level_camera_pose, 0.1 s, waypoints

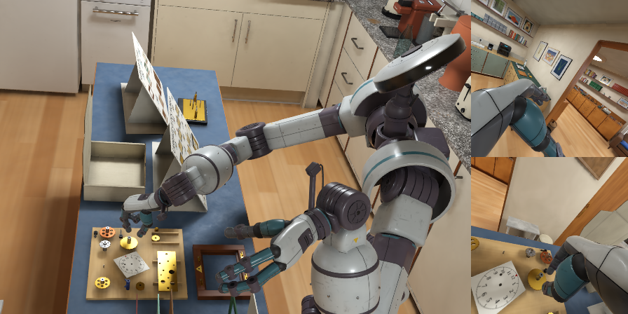R -129 1326 1376, -5 100 3, -92 -6 38, 8, tips 21 38 153, 24 78 155, 9 54 93. L 107 786 777, -90 44 3, 9 11 99, 119, tips 21 14 152, 30 -130 154, 6 -130 154. Base. Camera 1396, 9 58 81, 99 -15 0
R468831594495600503408494538008t500500500i500500500m500500500 L527696444410544503509511599119t500500500i500500500m500500500 B500500500

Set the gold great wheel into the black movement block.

R464836591494600502408494538008 L527697444410544503509511599119
